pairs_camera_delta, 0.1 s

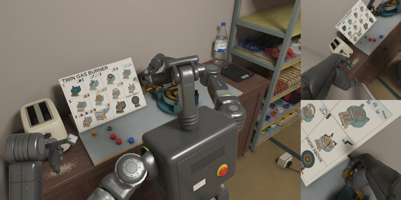R -38 -86 1430, 5 81 59, -82 -29 48, 26, tips 16 25 124, 24 66 125, 6 65 125, -10 40 66, -21 39 60. L -304 211 742, 5 81 58, 29 55 -78, 34, tips 15 -23 124, 23 -71 126, 6 -71 126, -10 -40 66, -22 -39 60. Base. Camera 847, -5 -81 -59

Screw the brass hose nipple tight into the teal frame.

R: position x=+0 y=+0 z=+1 rotation rx=+0.0 ry=-5.3 rz=-3.2 grip=-19 thumb thumb_x=+1 thumb_y=+21 thumb_z=-6 index index_x=-1 index_y=-5 index_z=-3 middle middle_x=+0 middle_y=-4 middle_z=-4 ring ring_x=+0 ring_y=+0 ring_z=-3 little little_x=+0 little_y=+1 little_z=-2 | L: position x=+0 y=+0 z=+0 thumb thumb_x=+0 thumb_y=+1 thumb_z=+0 ring ring_x=+0 ring_y=+0 ring_z=+0 little little_x=+0 little_y=+0 little_z=+0 | base forward=+0 left=+0 turn_left=+0.0
